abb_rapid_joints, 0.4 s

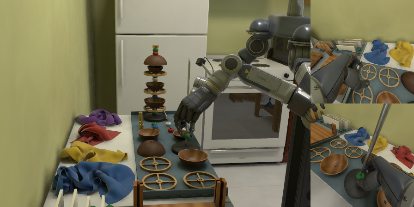R joints 32 43 -84 98 28 -58 59, 469 52 84, -9 41 -91, 98 22 0, 11, tips 16 29 125, 15 66 125, 7 45 63, -10 43 56, -22 42 51. L joints 69 68 -76 109 44 -77 77, 531 293 226, 23 -32 -92, -81 -59 0, 29, tips 15 -16 125, 15 -78 125, 7 -43 75, -10 -40 66, -21 -39 60. Torso joints 622. Base. Camera 747 1347 601, -11 -95 -28, -99 11 1
T_ROB_R: MoveAbsJ [31.7,42.6,-84.5,98.3,28.3,-58.2,59.0], vmax, fine, tool0;
T_ROB_R: g_MoveTo 10.9;
T_ROB_R: Set_thumb [16.0,29.4,124.5];
T_ROB_R: Set_index [14.8,65.8,125.4];
T_ROB_R: Set_middle [6.6,44.9,62.6];
T_ROB_R: Set_ring [-10.0,43.3,55.8];
T_ROB_R: Set_little [-22.1,42.2,51.1];
T_ROB_L: MoveAbsJ [69.3,67.9,-75.8,109.4,44.4,-77.3,76.6], vmax, fine, tool0;
T_ROB_L: g_MoveTo 29.2;
T_ROB_L: Set_thumb [15.1,-16.4,124.5];
T_ROB_L: Set_index [14.9,-77.8,125.2];
T_ROB_L: Set_middle [6.6,-43.5,74.7];
T_ROB_L: Set_ring [-9.6,-40.0,66.3];
T_ROB_L: Set_little [-21.4,-38.9,59.8];
Set_torso [622.0];
Set_base [0.0,0.0,0.0];

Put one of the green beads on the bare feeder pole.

T_ROB_R: MoveAbsJ [33.5,38.9,-87.6,94.4,25.2,-53.0,57.7], vmax, fine, tool0;
T_ROB_R: g_MoveTo 0.0;
T_ROB_R: Set_thumb [16.0,32.6,123.5];
T_ROB_R: Set_index [15.8,62.0,124.4];
T_ROB_R: Set_middle [6.6,45.0,62.6];
T_ROB_R: Set_ring [-10.1,43.5,55.6];
T_ROB_R: Set_little [-21.7,42.2,51.2];
T_ROB_L: Set_thumb [15.2,-16.2,124.5];
T_ROB_L: Set_index [14.6,-77.5,125.5];
T_ROB_L: Set_middle [6.6,-43.5,74.8];
T_ROB_L: Set_ring [-9.6,-40.4,66.1];
T_ROB_L: Set_little [-20.9,-38.9,60.2];
